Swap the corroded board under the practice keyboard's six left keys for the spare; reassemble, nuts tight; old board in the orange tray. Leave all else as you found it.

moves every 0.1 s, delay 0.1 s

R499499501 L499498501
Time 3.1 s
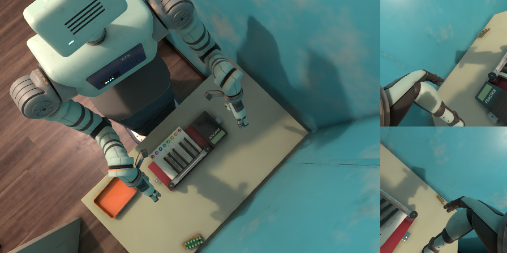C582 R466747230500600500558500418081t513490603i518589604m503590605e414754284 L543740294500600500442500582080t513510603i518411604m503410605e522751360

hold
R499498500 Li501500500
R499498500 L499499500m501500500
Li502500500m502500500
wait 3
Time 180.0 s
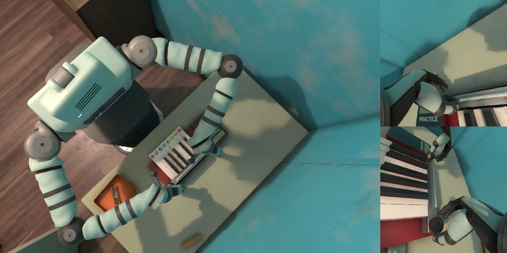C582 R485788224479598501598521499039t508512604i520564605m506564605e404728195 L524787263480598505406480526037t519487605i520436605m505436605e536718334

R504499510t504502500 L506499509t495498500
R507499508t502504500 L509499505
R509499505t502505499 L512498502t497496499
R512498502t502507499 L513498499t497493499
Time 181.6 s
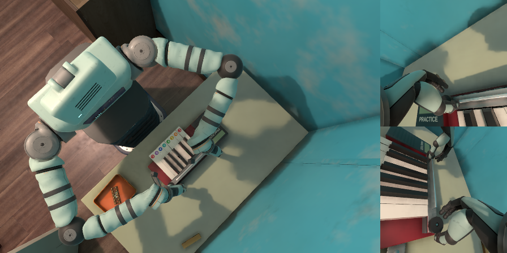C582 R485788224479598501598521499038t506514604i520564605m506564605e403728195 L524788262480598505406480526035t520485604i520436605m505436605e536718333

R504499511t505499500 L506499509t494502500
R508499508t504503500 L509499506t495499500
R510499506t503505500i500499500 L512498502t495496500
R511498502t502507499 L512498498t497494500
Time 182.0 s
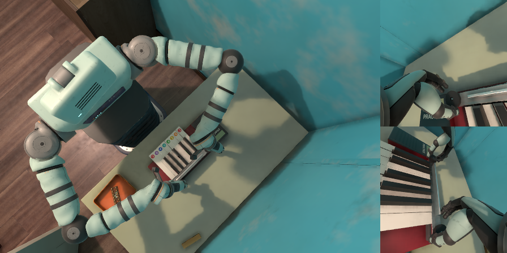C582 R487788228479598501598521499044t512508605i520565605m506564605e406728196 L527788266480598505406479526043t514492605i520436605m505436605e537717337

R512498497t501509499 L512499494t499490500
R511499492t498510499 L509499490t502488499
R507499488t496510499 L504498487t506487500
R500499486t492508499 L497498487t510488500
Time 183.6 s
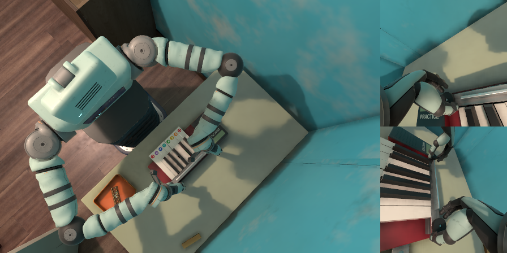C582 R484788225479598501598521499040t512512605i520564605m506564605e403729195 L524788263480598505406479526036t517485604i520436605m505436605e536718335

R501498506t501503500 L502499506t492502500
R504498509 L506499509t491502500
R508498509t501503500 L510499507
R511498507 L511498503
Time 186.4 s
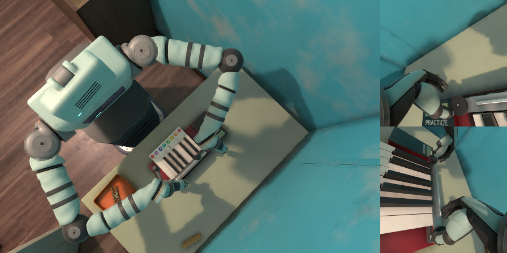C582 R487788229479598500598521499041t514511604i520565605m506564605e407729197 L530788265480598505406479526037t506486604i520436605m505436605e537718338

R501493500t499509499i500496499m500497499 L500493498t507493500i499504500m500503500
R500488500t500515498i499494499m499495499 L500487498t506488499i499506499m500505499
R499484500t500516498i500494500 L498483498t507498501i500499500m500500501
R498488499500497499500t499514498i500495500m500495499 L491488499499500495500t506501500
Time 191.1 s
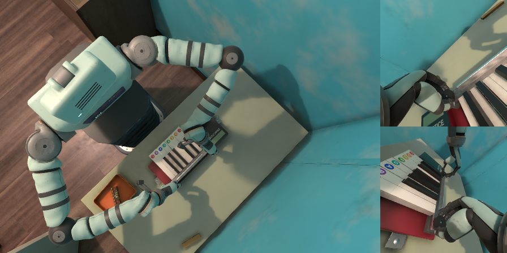C582 R482787225500600500596500527020t510523604i519556605m504556605e392736193 L522787264500600501426499567019t517477604i520445605m504445605e537718343

R500498500500545500500 L499499501499550500500t497467484i498518493
R499498500499542499500 L498498501500546501500
R499498500499540500500t513533485i498484494 L498498500500543501500t492470486m501514493
R499497500500538500500 L499498500499540500500t490472487
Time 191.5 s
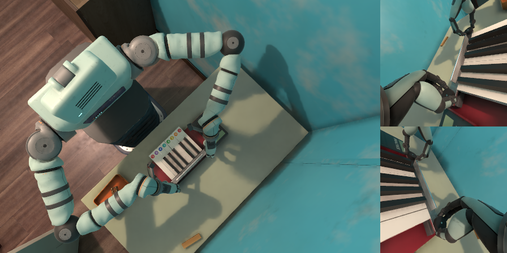C582 R483787226500600500592500462019t505524603i520554605m504556605e397737195 L523787265500600502489498599017t522474603i520443605m503446605e537715354

R499497500500537500500t515531486i498485494m500484493 L499498500499539500500e501512496
R499498500500536500500t515530488i497486495m500485494 L499498500499539500500t487474488i498518494m501513494
R499498501499535500500t516529488i497487495e532490511 L498497501499539501500t485475489i498517494m501512495
R499497501499529500500t517528489m499485494 L498497501499533501500t483476489m501511495
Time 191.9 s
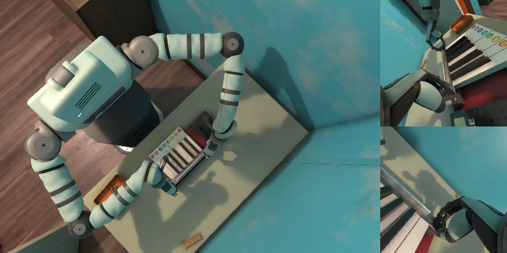C582 R483787225500600501559500419019t505524603i522554605m505556605e408737199 L523787264501600501546499589016t524474603i520443605m504447604e537717352

R499497501500517500500t519525491i496489496m499486494 L498497501499519501500t482477490i499515495
Rt520522492i496489496m500489495 Lt482478490i498515495m501511495
Rt519519494i496490497m500491496 Lt482479491i498513496
Rt518517495i496490497
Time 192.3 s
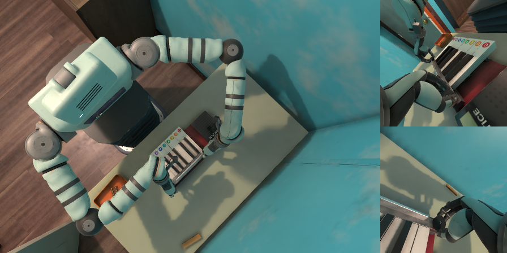C582 R482787225501600500536499407018t504524603i522555605m504555605e415734201 L522787264499600499570501572016t524474603i521445605m504446605e538722350

Rt511511498i498494498m500495498 Lt491487496i499508498m501507497
Rt502502500i500499500m500499500 Lt498498500i500501500m500501500
Rt500499500i501500500m500501500 Lt500501500i500499500m500499500
Ri500501500m500501500 Lt499501500i499499500m500498500
Rt501499500i500502500m500502500 Lt498502500i499498500m500498500
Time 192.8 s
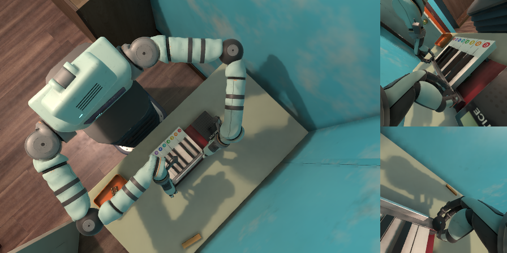C582 R482787225501600500535499406022t502522603i522556605m504557605e416734201 L523786264499600499570501571019t526476603i522443605m504445605e538722349

Rt501498500i500502500m500502500 Lt498502500i500498500m500498500
Rt504492500i499507499m501506499 Lt495508501i500494500m501494500
Rt508493501i499506500m501507499 Lt491509501i499495500m501493500
Rt507496501i498503500m501505500 Lt490507501i499497500m502495500
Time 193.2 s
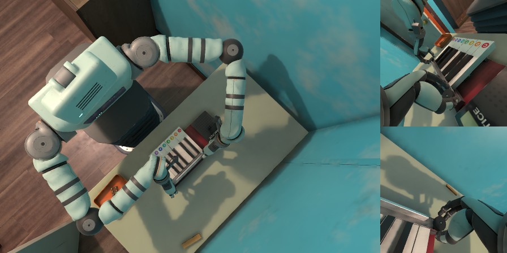C582 R483786226501600500535500406031t505518603i522561605m504561605e416733201 L523786264499600500570501571028t522480604i521438606m504440605e538722349

Rt505499501m501500500 Lt493502501i499500500m501499500
R498494500t503501500 L498494500t496500500
R498484500t502501500 L498484500501500499500
R498472501 L499472502
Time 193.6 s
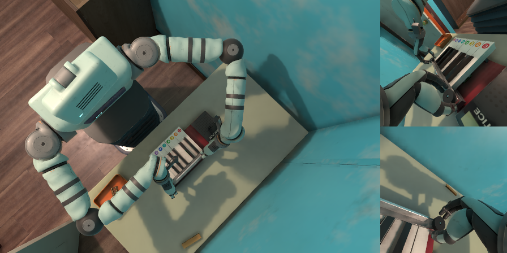C582 R483785225501600500535500406035t511516604i520563605m505563605e416733201 L523785264499600500570501571035t514484605i520437606m505437605e538722349

R495460501 L499460504500500500500t499500500
R489457501 L499457509e498478510
R481465500 L498465518
R474477500 L498477525
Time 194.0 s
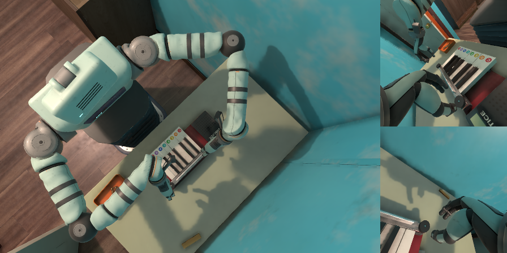C582 R478768226501600500535499406035t512516604i520563605m506563605e413718199 L523768269500600500570500571034t513484605i520437606m505437605e537712355

R472488501e482491492 L499488527
R475496501 L500496524
R480500500 L499499518
R487499500 L499499511
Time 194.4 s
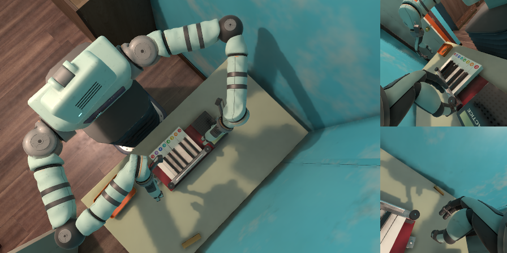C582 R468765226501600500535500406034t512516604i520563605m506563605e406714196 L523765279500600500570500571034t513484605i520437606m505437605e535709365

L499499505
R498499500
hold
hold
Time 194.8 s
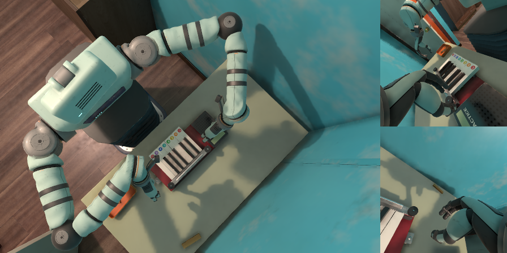C582 R467765226501600500535500406034t512516604i520563605m506563605e405714196 L523765280500600500570500571034t513484605i520437606m505437605e535709366

hold
hold
hold
L498498500
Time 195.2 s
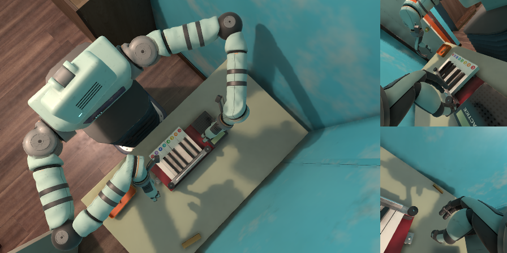C582 R467765226500600500535500406034t512516604i520563605m506563605e405714196 L523765280500600500570500571034t513484605i520437606m505437605e535709366

hold
hold
hold
hold
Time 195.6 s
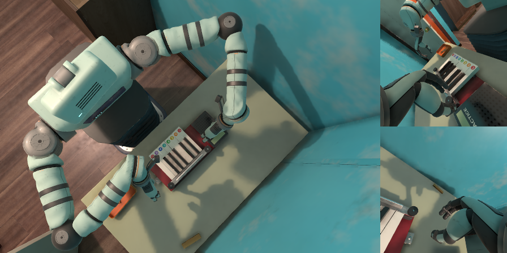C582 R467765226500600500535500406034t512516604i520563605m506563605e405714196 L523765280500600500570500571034t513484605i520437606m505437605e535709366

done
